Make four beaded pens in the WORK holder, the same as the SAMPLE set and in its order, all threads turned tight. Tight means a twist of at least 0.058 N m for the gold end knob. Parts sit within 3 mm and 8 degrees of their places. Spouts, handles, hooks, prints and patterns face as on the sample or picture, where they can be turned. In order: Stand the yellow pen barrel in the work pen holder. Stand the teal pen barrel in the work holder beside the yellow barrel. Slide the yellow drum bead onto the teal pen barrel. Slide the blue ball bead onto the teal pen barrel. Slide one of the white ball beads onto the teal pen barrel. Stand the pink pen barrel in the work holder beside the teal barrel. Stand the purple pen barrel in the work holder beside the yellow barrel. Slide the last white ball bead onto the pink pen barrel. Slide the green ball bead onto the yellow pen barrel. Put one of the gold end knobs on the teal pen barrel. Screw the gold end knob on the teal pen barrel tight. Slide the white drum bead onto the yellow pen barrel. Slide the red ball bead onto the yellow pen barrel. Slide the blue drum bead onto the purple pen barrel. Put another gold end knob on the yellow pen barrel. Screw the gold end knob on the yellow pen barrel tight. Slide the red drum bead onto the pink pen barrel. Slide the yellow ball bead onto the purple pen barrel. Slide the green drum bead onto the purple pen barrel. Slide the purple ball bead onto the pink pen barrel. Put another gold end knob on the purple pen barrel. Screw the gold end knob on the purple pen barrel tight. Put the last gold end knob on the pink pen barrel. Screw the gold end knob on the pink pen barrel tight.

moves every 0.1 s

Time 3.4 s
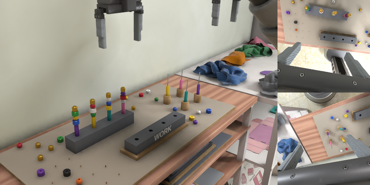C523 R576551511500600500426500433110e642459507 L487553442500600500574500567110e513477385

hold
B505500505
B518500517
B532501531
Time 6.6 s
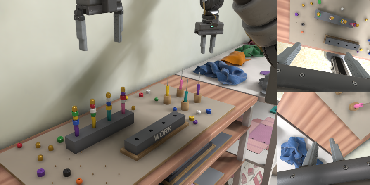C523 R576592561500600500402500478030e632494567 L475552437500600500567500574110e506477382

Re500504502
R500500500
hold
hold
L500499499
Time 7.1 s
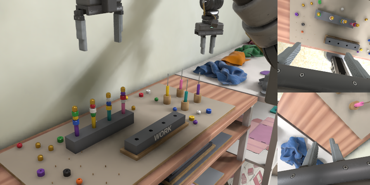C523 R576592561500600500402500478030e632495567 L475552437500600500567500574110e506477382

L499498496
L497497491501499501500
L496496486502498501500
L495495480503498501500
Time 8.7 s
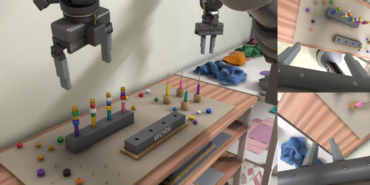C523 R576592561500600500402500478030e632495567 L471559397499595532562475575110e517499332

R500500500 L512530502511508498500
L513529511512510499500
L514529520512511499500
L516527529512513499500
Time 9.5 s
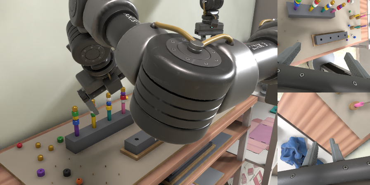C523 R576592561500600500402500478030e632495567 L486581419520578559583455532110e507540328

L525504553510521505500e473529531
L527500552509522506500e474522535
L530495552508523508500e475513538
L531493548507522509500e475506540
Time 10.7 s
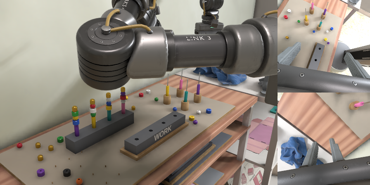C523 R576592561500600500402500478030e632495567 L523574467541578546581493441110e483540378

L517494510501512509500e498480524
L514496508500510509500e497482521
L511497507500509508500e499483519
L508498505500507506500e500487514
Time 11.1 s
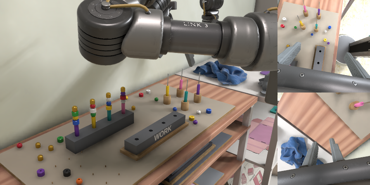C523 R576592561500600500402500478030e632495567 L529572471537583541570503429110e482532387

L506498503500505504500e500490509
L504499501500503503500e501493507
L502500500500502502500e500496503
hold
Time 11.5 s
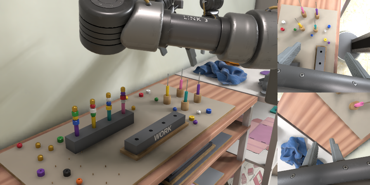C523 R576592561500600500402500478030e632495567 L531572471535585539566507425110e482529390

hold
hold
L500503508498497501460e501492510
L499507516496495503460e501486520
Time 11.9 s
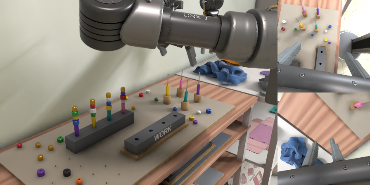C523 R576592561500600500402500478030e632495567 L531573474533586538567506426110e482527392

L498511524494492504460e503480530
L498514530493490505460e507474539
L497516534491488506460e510474548
L497518536490487506460e514476554
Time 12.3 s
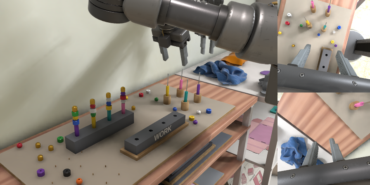C523 R576592561500600500402500478030e632495567 L531579487521592532578504437057e486518408

L497518537490486506460e518480556
L497518537490486506500e521485556
L498518536490487505500e525486555
L498518535489487504500e528490554
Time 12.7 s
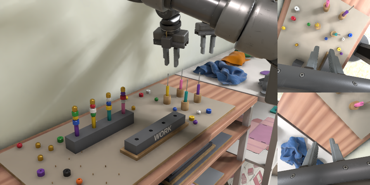C523 R576592561500600500402500478030e632495567 L530587502508598520588502453024e495510432

L498519536489487503500e532495554
L499519535489487503500e536497553
L499518532490488503500e536501548
L500516527492489502500e534503541
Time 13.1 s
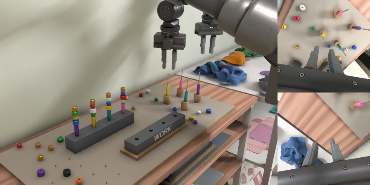C523 R576592561500600500402500478030e632495567 L530595517502600505595500470024e511509454

L500514519494492501500e528502530
L500510512496495501500
L500505505498497501500
L500502501
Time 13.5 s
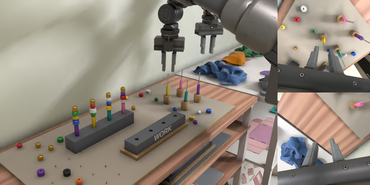C523 R576592561500600500402500478030e632495567 L530599521500600499597500477024e520511463

hold
hold
L500507499
L500516498
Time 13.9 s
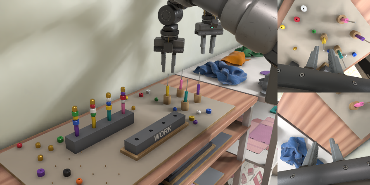C523 R576592561500600500402500478030e632495567 L530601521500600500597500477024e520511463

L500526498500499499500
L500533499
L500536499
L500533500
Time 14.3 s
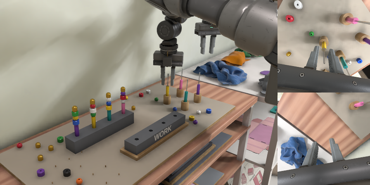C523 R576592561500600500402500478030e632495567 L529615521501600499597499478024e518521465

L501524500
L501515500501500500500
L500506500
L500502499
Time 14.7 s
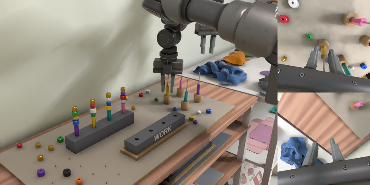C523 R576592561500600500402500478030e632495567 L530620521501600500597499478024e517526465

Le502496501
L500500500500500500484
hold
hold
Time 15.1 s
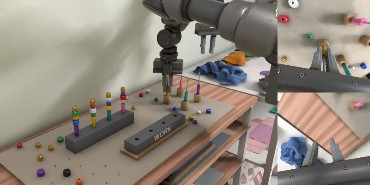C523 R576592561500600500402500478030e632495567 L530620521501600500597499478011e517525465

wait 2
L500500499500500500497
L500494499500500500497
L500485500500500500497
L499476496500500500497
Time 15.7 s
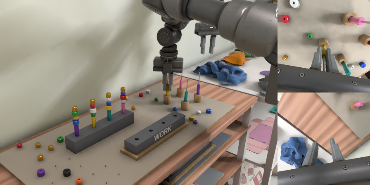C523 R576592561500600500402500478030e632495567 L530618521501600500597499478011e517523465

L498471488500500500497
L497473474500500500497
L495479459
L493486452
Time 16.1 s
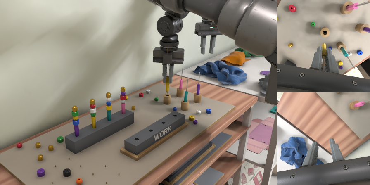C523 R576592561500600499402500478030e632495567 L528607511500600501597500478011e510515456

L492489449499499500497e474486460
L493491449e477486459
L494492449
L494493448
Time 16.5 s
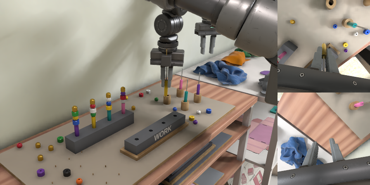C523 R576592561500600499402500478030e632495567 L524603489500600500598500479011e499510438

L493494448
L493495450
L494497455e489495461
L496500464
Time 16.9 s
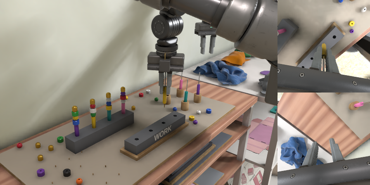C523 R576592561500600500402500478030e632495567 L521601468500600501598500479011e491508420

L498502475
L498503485
hold
hold
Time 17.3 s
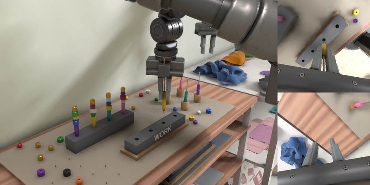C523 R576592561500600500402500478030e632495567 L520601461500600500598500479011e489508413

hold
hold
L501509499499500500500
L501517499499500501500
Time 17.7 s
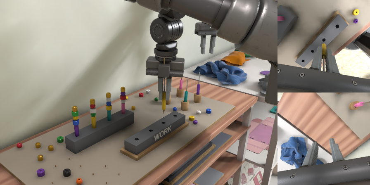C523 R576592561500600500402500478030e632495567 L520603461500600499598500479011e489509414

L501519500
L501517500
L501517500
L500516500
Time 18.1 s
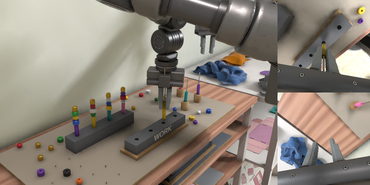C523 R576592561500600500402500478030e632495567 L520611461500600499598500479011e488515417

L500513500
L500510500
L500508500
L500508500
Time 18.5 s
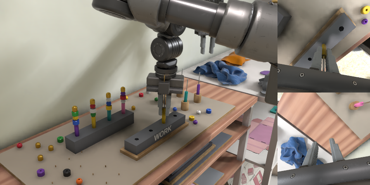C523 R576592561500600500402500478030e632495567 L520616461500600499598500479011e488519418

L500508500
L500507500
L501505500
L501503500500500500510
